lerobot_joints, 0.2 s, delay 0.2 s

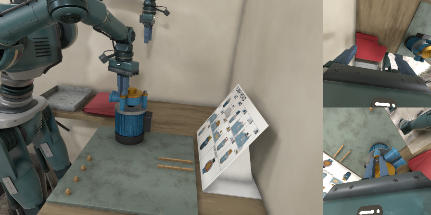R joints 116 14 -114 102 -68 70 16, 405 -13 242, 0 0 -100, -88 48 0, 13. L joints -25 129 31 92 125 -89 20, 440 373 396, 0 0 -100, 0 -100 0, 110. Torso joints 468. Base. Camera 602 -899 553, -5 93 -38, 99 8 8
{"right_j1.pos": 115.5, "right_j2.pos": 14.2, "right_j3.pos": -113.9, "right_j4.pos": 101.6, "right_j5.pos": -67.5, "right_j6.pos": 69.7, "right_j7.pos": 16.5, "right_grip.pos": 12, "left_j1.pos": -25.3, "left_j2.pos": 129.4, "left_j3.pos": 30.9, "left_j4.pos": 91.7, "left_j5.pos": 125.0, "left_j6.pos": -88.6, "left_j7.pos": 20.4, "left_grip.pos": 100, "t1.pos": 467.6, "forward.pos": 0.0, "left.pos": 0.0, "turn_left.pos": 0.0}

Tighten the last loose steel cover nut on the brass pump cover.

{"right_j1.pos": 121.2, "right_j2.pos": 11.3, "right_j3.pos": -120.2, "right_j4.pos": 101.6, "right_j5.pos": -61.9, "right_j6.pos": 64.2, "right_j7.pos": 65.9, "right_grip.pos": 7, "left_j1.pos": -25.3, "left_j2.pos": 129.5, "left_j3.pos": 30.9, "left_j4.pos": 91.6, "left_j5.pos": 125.0, "left_j6.pos": -88.6, "left_j7.pos": 20.4, "left_grip.pos": 100, "t1.pos": 467.2, "forward.pos": 0.2, "left.pos": 0.0, "turn_left.pos": 0.0}
